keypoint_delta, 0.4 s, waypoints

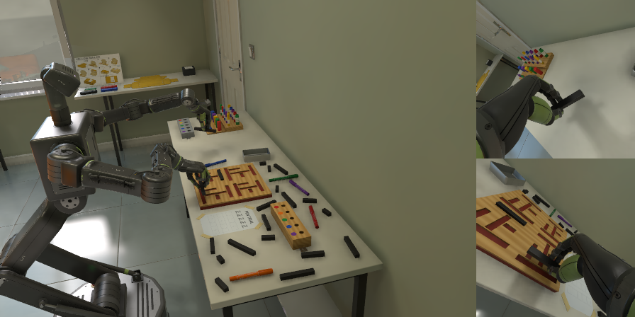R -205 754 1394, 21 98 0, 95 -20 25, 10, tips 16 33 124, 24 59 126, 6 58 126, -10 42 56, -22 42 51. L -220 689 1895, -1 100 0, -46 -1 -89, 10, tips 15 -33 124, 23 -57 126, 6 -58 125, -10 -43 56, -22 -42 51. Base. Camera 832, -3 42 91, 100 7 0

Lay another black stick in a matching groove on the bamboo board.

R502517505509498502491502497t501517494i498491497m500491496r500500500l501500500 L500500501504500508495500490t502484495i498509497m499507497r500500500l501501500 B500500500
